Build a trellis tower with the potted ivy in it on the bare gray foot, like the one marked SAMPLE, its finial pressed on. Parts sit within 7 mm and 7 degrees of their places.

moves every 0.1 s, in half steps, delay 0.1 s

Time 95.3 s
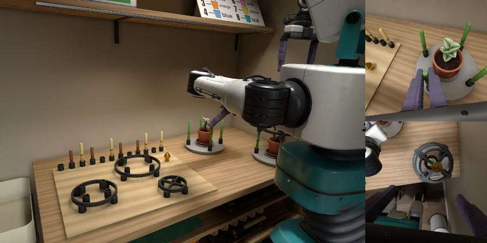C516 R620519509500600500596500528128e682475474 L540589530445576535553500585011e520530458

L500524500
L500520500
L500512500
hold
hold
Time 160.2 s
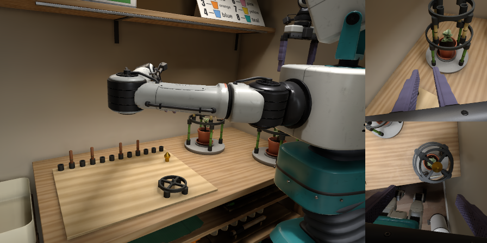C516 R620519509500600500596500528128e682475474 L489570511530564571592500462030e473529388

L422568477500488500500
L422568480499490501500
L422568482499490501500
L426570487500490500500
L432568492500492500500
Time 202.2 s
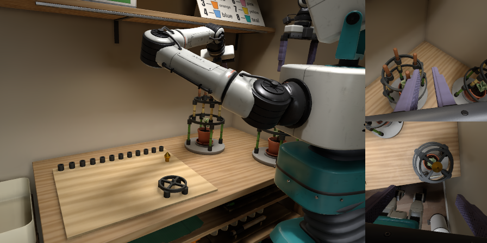C516 R620519509500600500596500528128e682475474 L551530529534562571594479473026e486505421

L537488500517530480500
L537492500518530481540
L537498497521528481540
L537502494522526480540
L534508488522522480540
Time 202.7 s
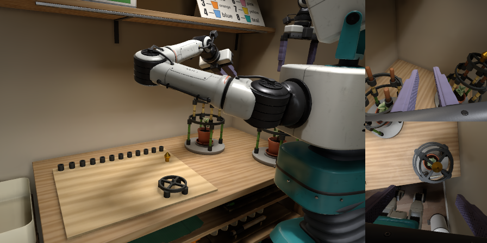C516 R620519509500600500596500528128e682475474 L561528528562541567578471445053e481518420

L531512486525520480540
L525518480528516477540
L517524474528512477540
L501530467528506480535
L490534462527500484500e492584445
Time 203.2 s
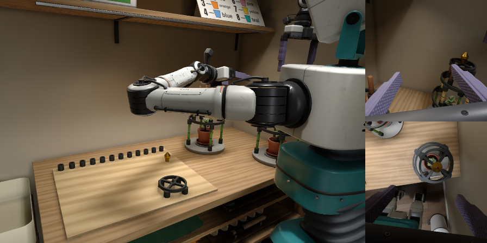C516 R620519509500600500596500528128e682475474 L565535521576508565565474428106e479540414

L478538456525496488500e497574438
L468542455520492494500e499572426
L460546455517490497500e505566424
L453550451516490501500e509554419
L444556448514492508500e509542411
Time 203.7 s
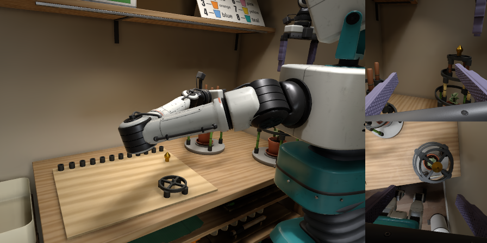C516 R620519509500600500596500528128e682475474 L556545510570494571569483430122e479558393

L440560444511494514500e510526409
L436564443509496517500
L431566441504500518500
L430568440503506520500
L430566437502508521500
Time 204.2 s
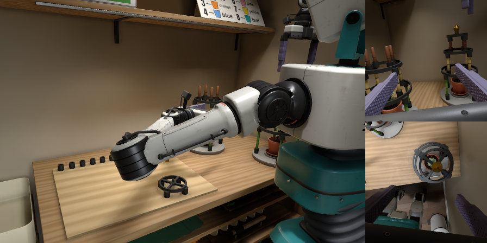C516 R620519509500600500596500528128e682475474 L536564492570501572572502430122e481558371

L429564436499510518500
L431562433497514517500
L431560430495516517500
L433560426492516517500
L434558421490516516500
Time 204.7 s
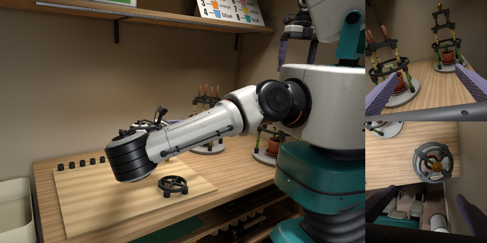C516 R620519509500600500596500528128e682475474 L519578475576514564563510423122e482552360

L437560419487516516500
L438562417483516514500
L441564414480516514500e494478497
L444564414480516514500
L448568419480514514500
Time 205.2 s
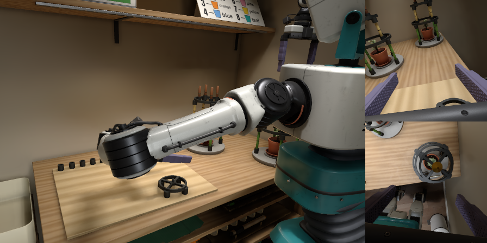C516 R620519509500600500596500528128e682475474 L503594453580533550551506414122e482548356

L454568427480510512500
L464564440486506509500
L474552458490504507500
L484534476
L493516490496500501500
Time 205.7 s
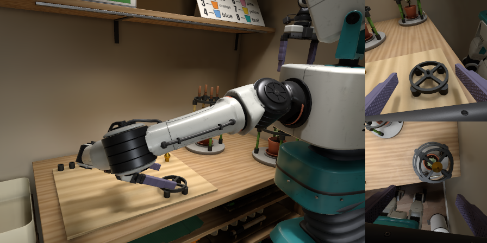C516 R620519509500600500596500528128e682475474 L494608439580543542546501411122e481547357

hold
hold
hold
L509512503e497496503
L517524505
L527528512
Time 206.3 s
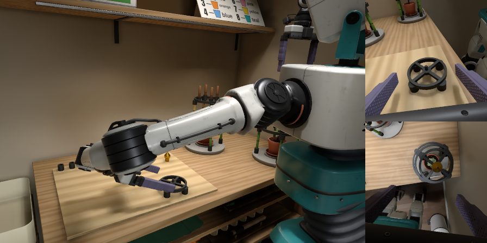C516 R620519509500600500596500528128e682475474 L495611439580544541546500411122e481547358

L534526519
L533522518
L526516514
L514508508
hold
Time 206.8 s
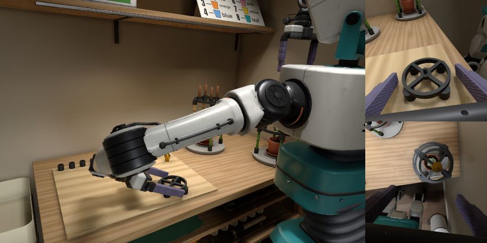C516 R620519509500600500596500528128e682475474 L503617443580544541546500411122e481550359

hold
L499502499500500500466
hold
L500500500
hold
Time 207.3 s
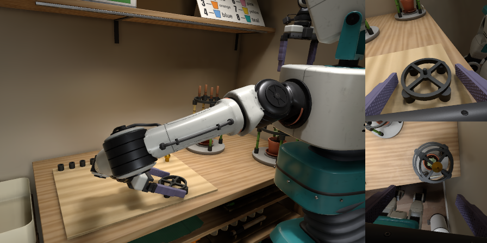C516 R620519509500600500596500528128e682475474 L503617443580544541546500411122e481550359

hold
hold
hold
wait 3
L500486500
L497470506
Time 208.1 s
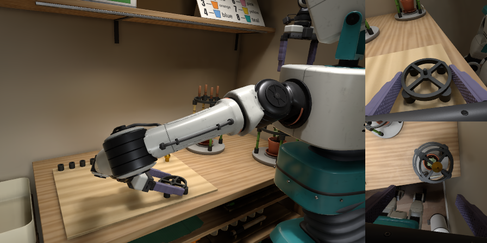C516 R620519509500600500596500528128e682475474 L503616443580544541546500411097e481549358

L490462530500498500500e490478513
L486456557501494499500e483480531
L482448578500490500500
L485440586500488500500
L492432588500488500500
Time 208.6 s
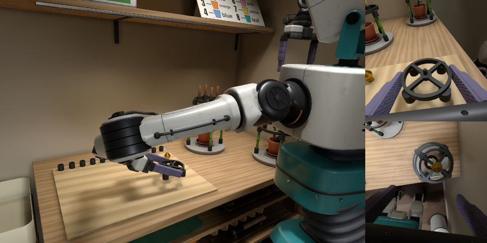C516 R620519509500600500596500528128e682475474 L500602459577544546551499414097e478544365

L498430585501488501500
L505426581503486500500
L511422578501484499500
L518420576500484500500
L522418575501486501500
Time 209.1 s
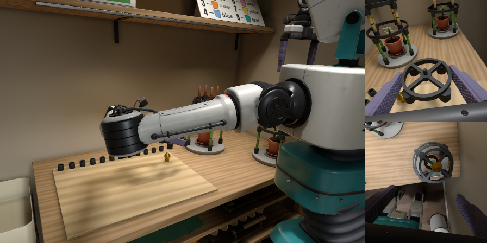C516 R620519509500600500596500528128e682475474 L502582481571544555562499421097e476545372

L526418570503486500500
L529418568501484499500
L532420568501484499500
L535422568501484499500
L537422567501484499500
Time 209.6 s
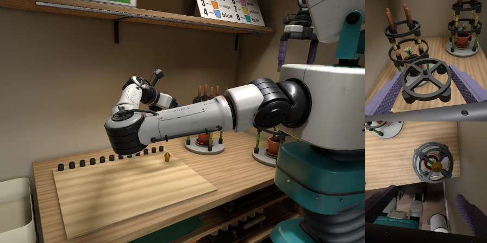C516 R620519509500600500596500528128e682475474 L510560500562544564572500430097e476548384

L540424567501484499500
L545426569501484499500
L546430570500486500500
L546434573501486501500
L546438576503486500500
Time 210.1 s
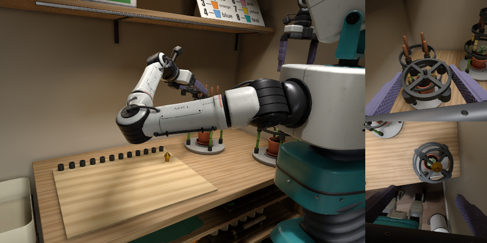C516 R620519509500600500596500528128e682475474 L522541519553544572581500441097e478548406

L548446580501486499500
L546454584500488500500
L546468590500488500500
L543482590501488499500
L535504582501490499500
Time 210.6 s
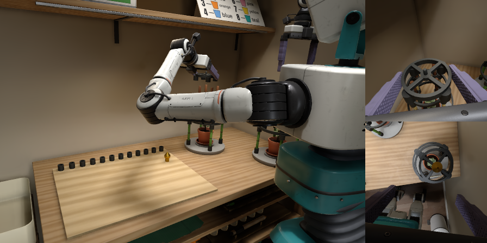C516 R620519509500600500596500528128e682475474 L535529542545544578587500450097e487542430

L523522568501492499500
L512532545500494500500
L503534523500496500500
L499524507
hold
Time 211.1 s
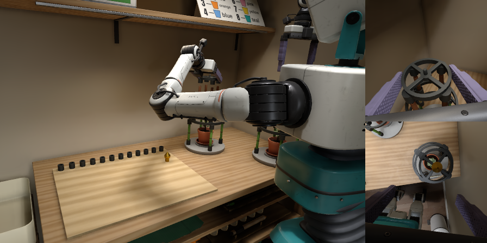C516 R620519509500600500596500528128e682475474 L539536553541544580589500454097e493544437

L499502499
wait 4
L500502500
hold
hold
hold
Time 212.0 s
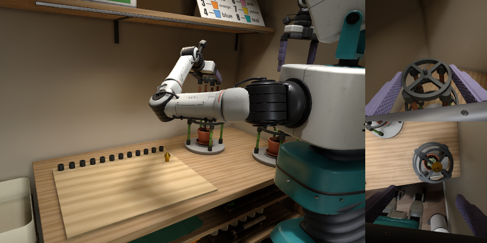C516 R620519509500600500596500528128e682475474 L539536553541544580589500454097e493544437

L500504500
L500510500
L500514500
L500516500
L500516500
L501518499
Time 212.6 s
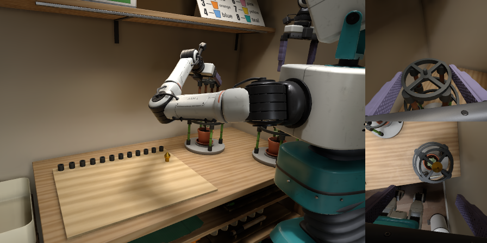C516 R620519509500600500596500528128e682475474 L539539553541544580589500454097e492546436

L501516499
L500512500
L500506500
hold
L500500500
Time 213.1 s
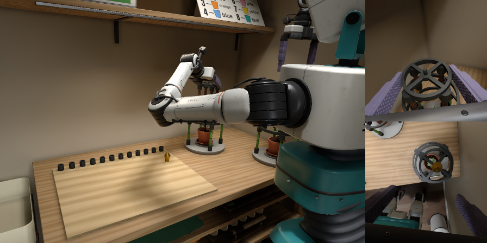C516 R620519509500600500596500528128e682475474 L539543553541544580589500454097e492547435

hold
L500500500500500500515
hold
hold
hold
hold
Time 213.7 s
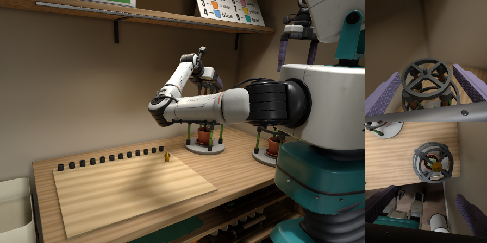C516 R620519509500600500596500528128e682475474 L539543553541544580589500454112e492547435

hold
L497486497
L496470493
L494448486
L494434477
L491436449
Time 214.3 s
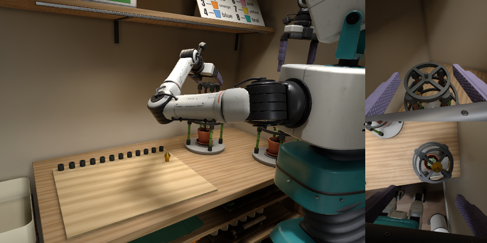C516 R620519509500600500596500528128e682475474 L538534551541544580589500454112e491542435

L486450422500500500460
L468466413500502500460
L447484417499504501460
L429508430499504501460
L419530443497504500470
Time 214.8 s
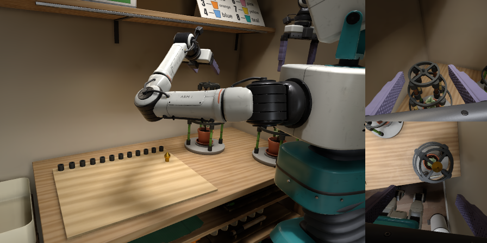C516 R620519509500600500596500528128e682475474 L529524531542544580588501453073e481541418

L419550454497506500500
L423564461497506500500
L430574465496508501500
L436580468497508503500
L443584469497508503500
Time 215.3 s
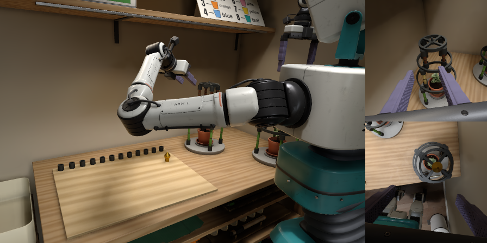C516 R620519509500600500596500528128e682475474 L506543518546546576585500448052e476546400

L449588469496510501500
L454592469494510503500
L457596469496512504500
L463598466496514504500
L469598466494514503500
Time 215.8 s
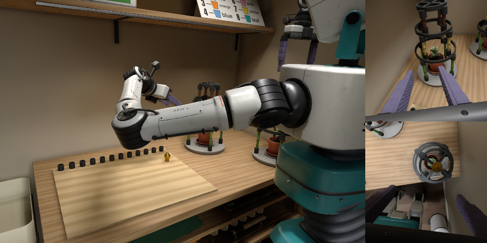C516 R620519509500600500596500528128e682475474 L495565510552549570580500440052e476551392

L473598468494514503500
L477600466494514506500
L481602465494516506500
L484602465494516506500
L487594468496514504500
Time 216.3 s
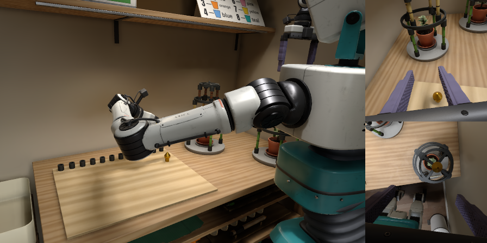C516 R620519509500600500596500528128e682475474 L488595500560555558570500428052e479558392

L491584472496512504500
L496564479496508504500
L498546484497506503500
L500524492
hold
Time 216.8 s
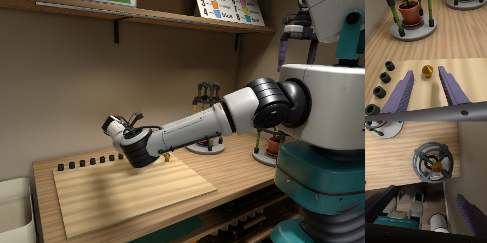C516 R620519509500600500596500528128e682475474 L487611495563557553564500423052e481563394

hold
hold
hold
hold
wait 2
L507506507
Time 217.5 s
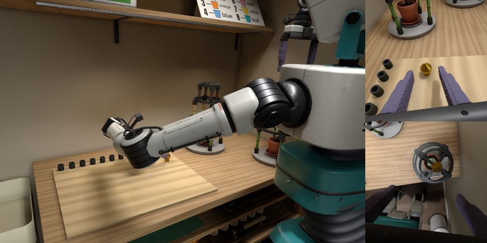C516 R620519509500600500596500528128e682475474 L487611494563557552564500423052e481562394

L517514514
L524520521
L527524524
L523522520
L517516514
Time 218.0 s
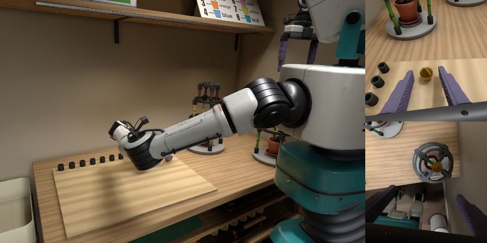C516 R620519509500600500596500528128e682475474 L493616499563557552564500423052e483566398

L510508507
hold
hold
L499500501500500500464
hold
L500500500
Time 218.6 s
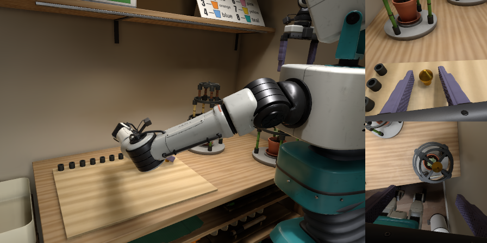C516 R620519509500600500596500528128e682475474 L494617501563557552564500423052e483566398

hold
hold
hold
hold
hold
L500486500
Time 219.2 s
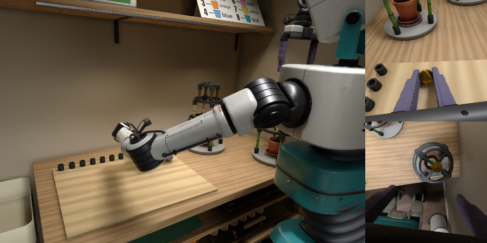C516 R620519509500600500596500528128e682475474 L494617500563557552564500423026e483566398

L503468503
L509448508
L517432514500498500500
L526416520
L530406524500496500500
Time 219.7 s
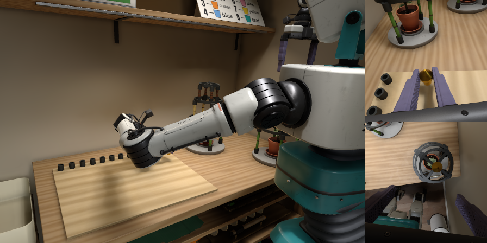C516 R620519509500600500596500528128e682475474 L497604503562558553565500424026e481561397

L533402527500494500500
L534404528501492499500
L536404529501492499500
L536404529501490499500
L537404531501486499500
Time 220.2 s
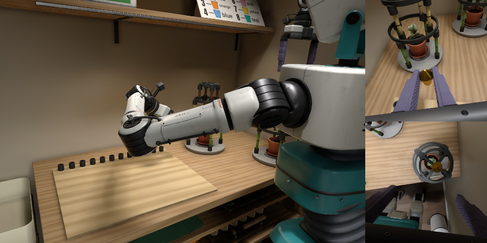C516 R620519509500600500596500528128e682475474 L506578510558558557570500428026e478554400

L539406532501484499500
L539406532500482500500
L539408535500480500500
L540410539501478499500
L540412539501474499500
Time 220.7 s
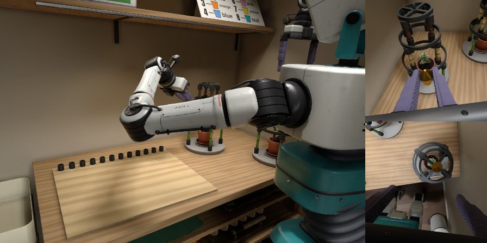C516 R620519509500600500596500528128e682475474 L517550521547558567582500443026e478547410

L543414542500472500500
L544416546500470500500
L544420552501466499500
L546428559501464499500
L547446569501466499500
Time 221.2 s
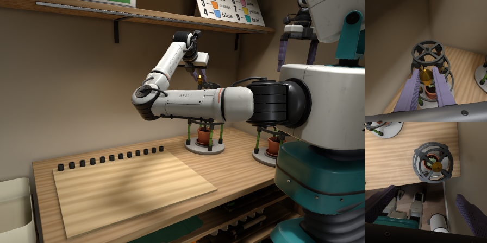C516 R620519509500600500596500528128e682475474 L529528534525558578595500470026e486535429

L546468576500466500500
L536500572500470500500
L523522562503476500500
L508532544503484500500
L500530525500490500500
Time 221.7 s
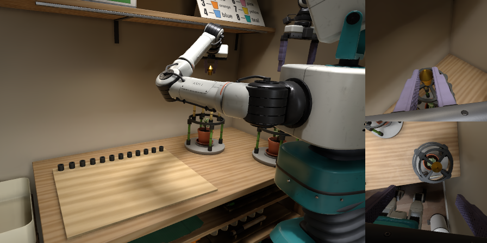C516 R620519509500600500596500528128e682475474 L538526551506557582600500493026e498530445

L500520511
L500508503500498500500
hold
hold
hold
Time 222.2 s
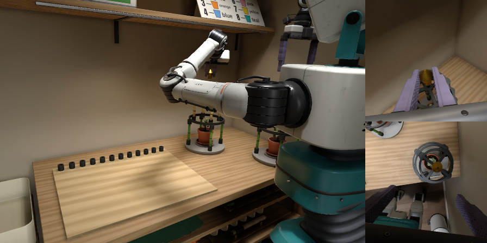C516 R620519509500600500596500528128e682475474 L538530553503557582600500496026e499531445

hold
L500502500
hold
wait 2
L500506500
L500510500501500499500
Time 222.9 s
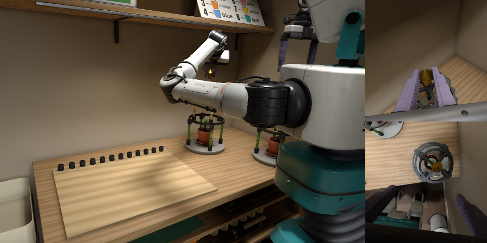C516 R620519509500600500596500528128e682475474 L538530553503557582600500496026e499531445

L500516500
L501518501
L501520501
L500516500
L500510500
